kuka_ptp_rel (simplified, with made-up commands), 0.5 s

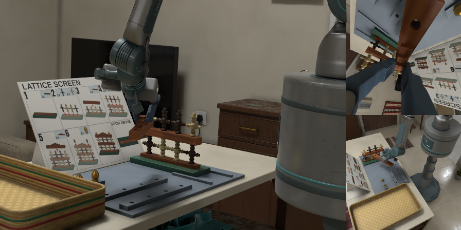R joints -10 58 103 95 -44 -25, 619 -66 1057, 29 -64 -71, 92 40 1, 19. Torso joints 471. Base. Camera -258 1245 1329, 50 -85 -17, -86 -51 5

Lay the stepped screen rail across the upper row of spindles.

PTP_REL {A1 9.61, A2 -9.11, A3 12.23, A4 -34.19, A5 6.96, A6 7.71}
GRIP(0.1)
